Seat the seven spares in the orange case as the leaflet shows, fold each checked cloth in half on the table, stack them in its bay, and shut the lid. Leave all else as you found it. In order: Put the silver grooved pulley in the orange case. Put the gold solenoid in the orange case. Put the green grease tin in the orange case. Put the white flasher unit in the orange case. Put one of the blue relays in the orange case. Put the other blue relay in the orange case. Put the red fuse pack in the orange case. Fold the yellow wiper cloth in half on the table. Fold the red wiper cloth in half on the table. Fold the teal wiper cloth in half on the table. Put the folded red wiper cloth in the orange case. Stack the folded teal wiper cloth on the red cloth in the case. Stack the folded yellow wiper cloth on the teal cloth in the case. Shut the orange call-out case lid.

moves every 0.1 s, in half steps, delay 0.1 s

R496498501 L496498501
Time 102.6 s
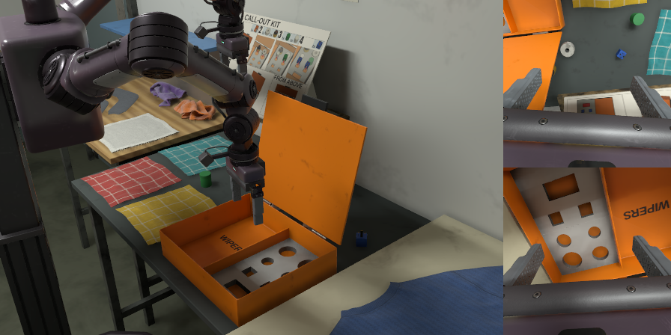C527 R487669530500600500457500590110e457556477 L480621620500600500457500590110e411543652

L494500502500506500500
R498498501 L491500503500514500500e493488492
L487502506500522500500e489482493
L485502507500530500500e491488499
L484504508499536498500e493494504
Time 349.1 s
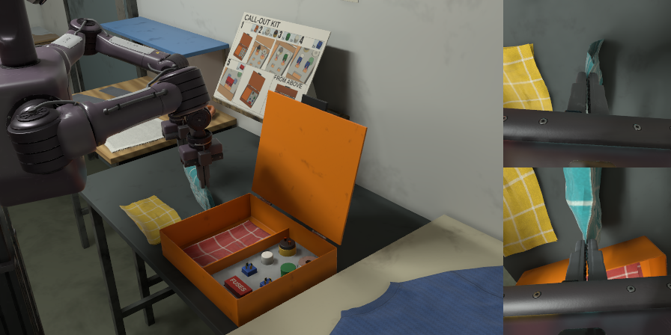C527 R454687597500600502593500537002e458593527 L435687644500600500593500537002e368593661

R481454468497522499500e509460482 L516452480502522499500
R477456463500524500500e509450478 L519456475501526502500
R473460458503528501500e511452471 L524460471502528499500e535470490
R473462456503530501500e510458467 L525462466502530499500e536464488
R473462456503530501500e507462470 L524460465502532499500e539460483
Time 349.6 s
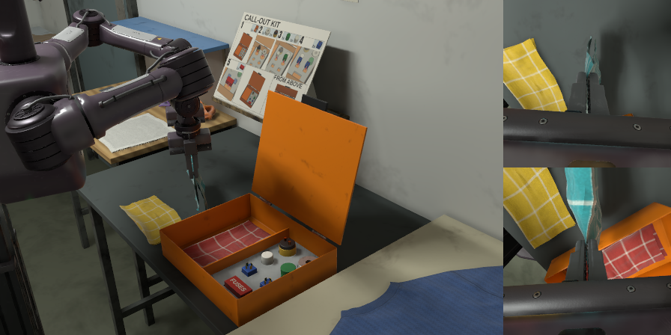C527 R449675588500600502599499514002e461582520 L441676638500600501599500515002e373586659

R471462459503532501500e508474472 L525462462503532501500
R472466461502532499500e506474473 L525466460502530499500
R475470462500530500500e503470476 L528470459502530499500e539464478
R478476465501530502500e504480475 L532476458502530499500e546462474
R484484463502532499500e508492474 L536482456502530499500
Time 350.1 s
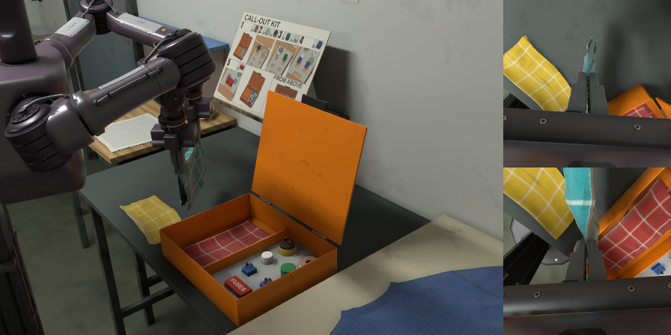C527 R441666578501600503599500485002e463573511 L449666628500600503599500485002e383576655

R488492464502532499500e507492477 L539492453502532499500
R489496468502530499500e503484478 L540496451502532499500
R491496467502530499500e502488480 L542496448502530499500
R491498467502530499500e506498479 L540496449501530497500
R492496471502530499500 L539496447501530497500
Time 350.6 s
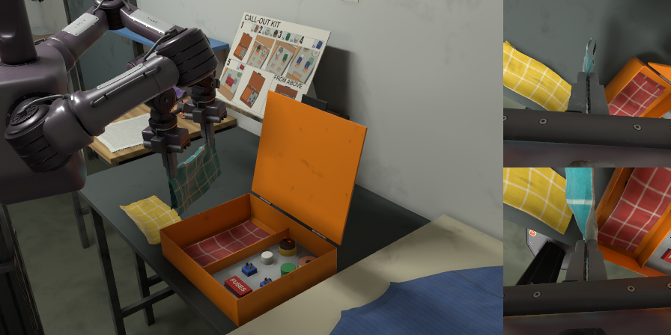C527 R438665570503600505590500457002e464569504 L460665615502600504590500457002e396572647

R492496471500530500500 L539496445501530497500
R495498472500530500500e503492484 L538496443502530499500
R499498471502528499500e496480482 L538498443502528499500
R506500468501524497500e501486477 L540498442503524497500
R513502464501520497500e508498468 L542500442503520497500
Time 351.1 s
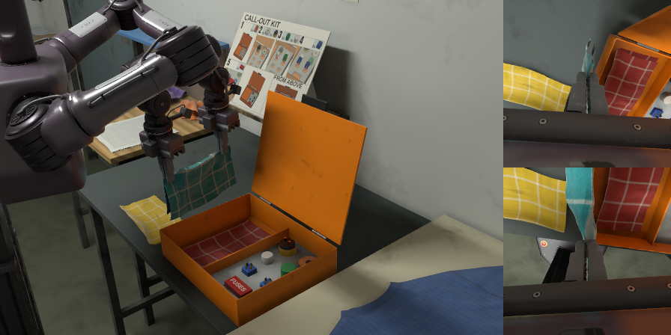C527 R438664562505600505575500434002e465567499 L471665600504600505575500434002e408570636

R521502461502518499500e511504458 L544502441501518497500
R523504463502514499500 L540504444501514497500
R515502476 L524502465
R503500491499502498500 L505498490501502497500
hold
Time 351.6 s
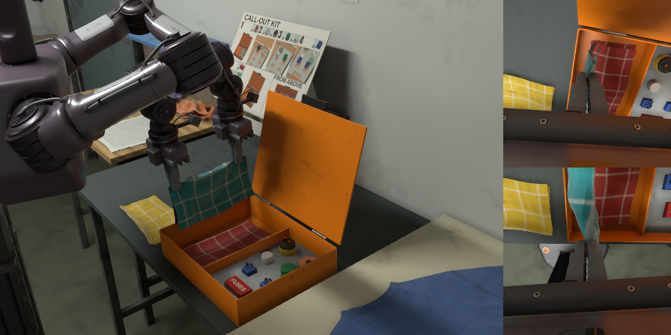C527 R443665554506600506567500426002e467567490 L480665587506600506567500426002e418571624

L495498504
hold
hold
hold
R499500498
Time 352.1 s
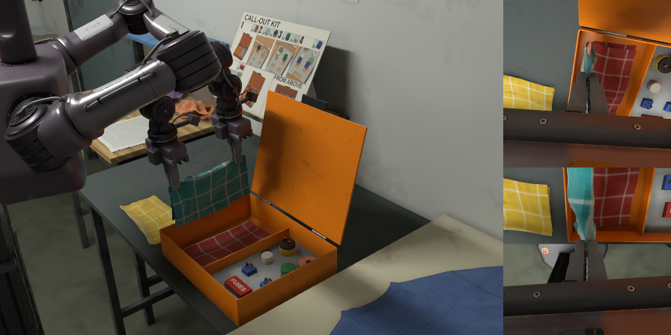C527 R442665554507600505567499425002e467567490 L480665588507600506567500426002e418570625

hold
hold
hold
hold
hold
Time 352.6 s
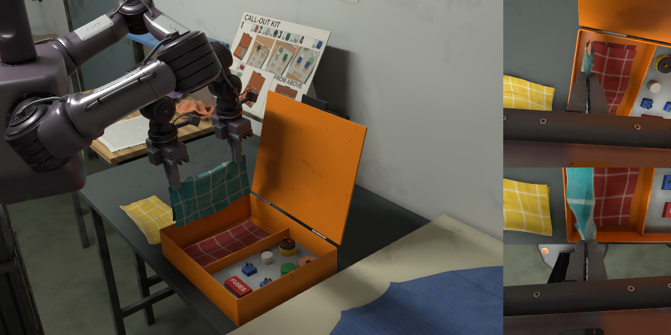C527 R442665554507600505567499425002e467567490 L480665588507600506567500426002e418570625

hold
hold
R511500482502506499500 L517500475502506499500
R524504465502510499500 L537504452501510497500
R532508456502510499500 L542508442503510497500
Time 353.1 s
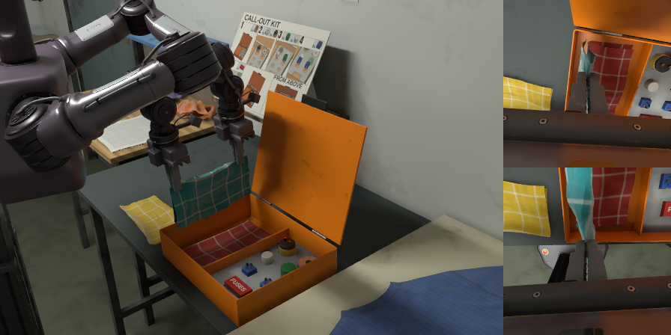C527 R444665552507600505564499424002e467568488 L482665585507600506565500424002e419571622

R530512456501510497500 L540512444503510497500
R527516461501508497500 L535516453503508497500
R526520464501504497500 L528520459
R525524466501502497500 L526524464501502496500
R522528465501500496500e502512461 L525528466
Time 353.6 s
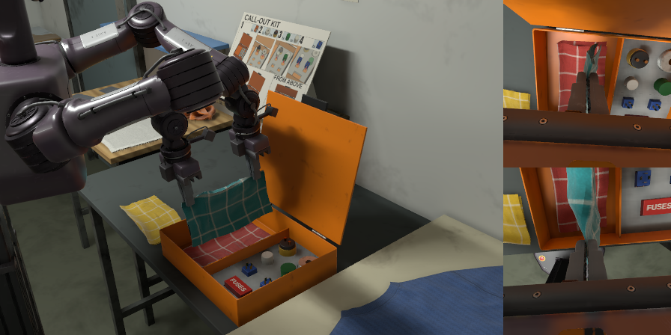C527 R453670541509599507559500420002e469571475 L493670571510599508560501420002e428575607

R523530467 L523528467501500496500
R521530470503500497500 L520530470503500497500
R517532475 L517532475503500497500
R513532481501500497500 L513532481503500495500e510526467
R509532489501500497500 L507532489e507522477
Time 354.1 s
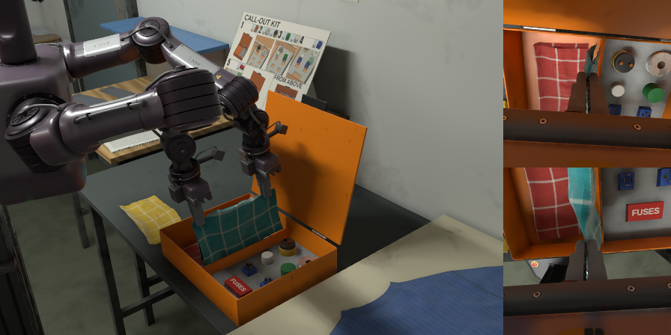C527 R458679532511599508560500420002e469576465 L499679562513599510560501420002e432582596

R503532497501500497500 L501532497503500495500
R495532504501500497500 L495530504
R489530510501500497500 L489530510501500497500e502528512
R485526518501500497500 L485526518501500497500e501528521
R482524523501500497500 L480524523503500497500
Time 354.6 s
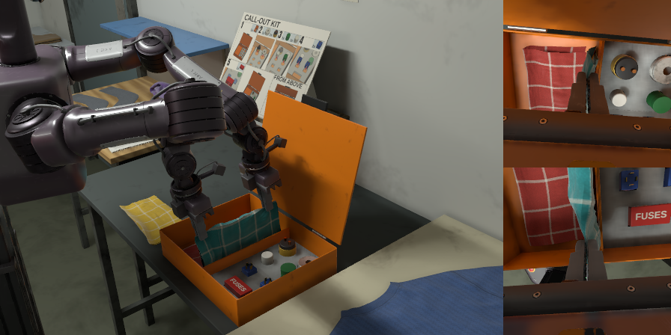C527 R458688533513599510560500420002e470581466 L499688563516598512560500420002e433588595

R480524523503500497500 L479524524
R478522522 L479524524501500497500
R480522522501502497500 L480522523503500497500
R480524523 L480522522503500497500
R479524524501500497500e503514541 L480524523501500497500
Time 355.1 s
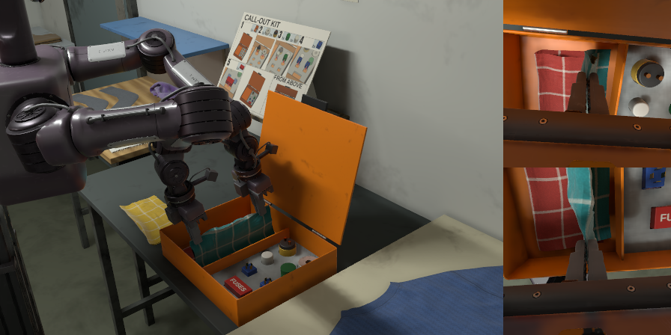C527 R454695539516598511559499419002e473587475 L494695569518597514560501420002e432591601

R480522523 L480524523501500497500
R480522523 L480522523501500497500
R480522523502500499500 L480522523501500497500
R480522522 L480522523501500497500
R482522521 L480522522
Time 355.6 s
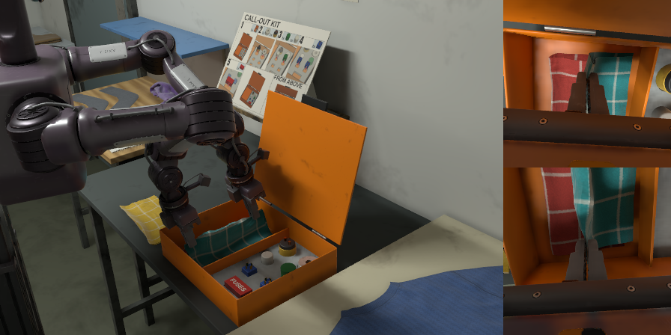C527 R449702545517598512559500420002e473592486 L489702575520597515560500420002e431593607

R482522521 L480522522
R480522522 L482522521e492524526
R480522522 L482522521501500497500e490526527
R482520521 L482520521
R484516516 L486516515
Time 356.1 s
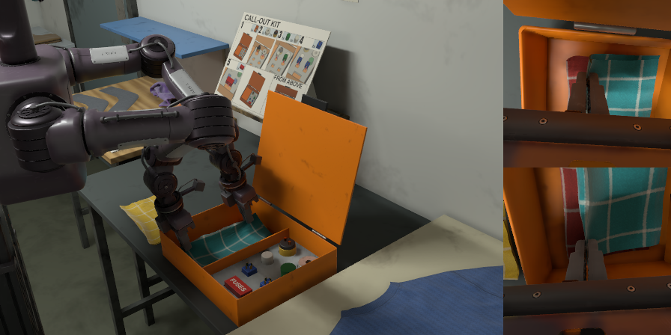C527 R445708551517598512559500420002e472598495 L485708581522596516560500420002e429597614

R491510509 L489510512
R495504504 L494504506
hold
hold
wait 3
R496498501
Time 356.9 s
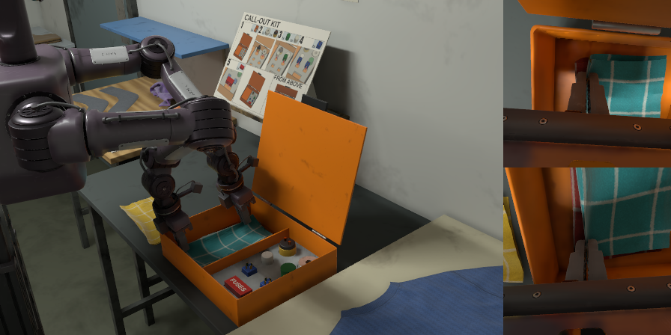C527 R443710553517598512559500420002e471600498 L483710584522596516560500420002e428599616

hold
hold
hold
R497500499500500500526 L497498499500500500526
hold
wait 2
